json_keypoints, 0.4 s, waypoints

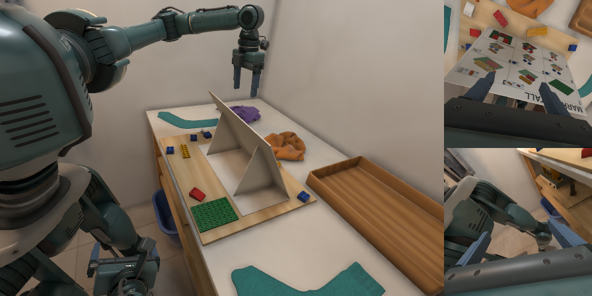R 191 -41 851, -48 77 -42, 87 36 -35, 110. L 451 405 1128, 5 -3 -100, 59 -81 5, 86. Base. Camera 413 -305 1361, -2 82 -57, 99 8 8
{"right": {"points": [249.1, -132.4, 901.5, 134.6, -63.7, 873.5, 247.3, -17.4, 828.1]}, "left": {"points": [445.5, 408.4, 1247.8, 482.6, 362.2, 1130.8, 420.1, 447.7, 1125.3]}, "base": [0.0, 0.0, 0.000]}

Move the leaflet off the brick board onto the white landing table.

{"right": {"points": [249.0, -132.3, 901.5, 134.5, -63.5, 873.5, 247.2, -17.3, 828.1]}, "left": {"points": [416.0, 384.7, 1242.8, 476.4, 357.7, 1134.1, 402.8, 395.3, 1116.7]}, "base": [-0.3, 0.0, 0.000]}
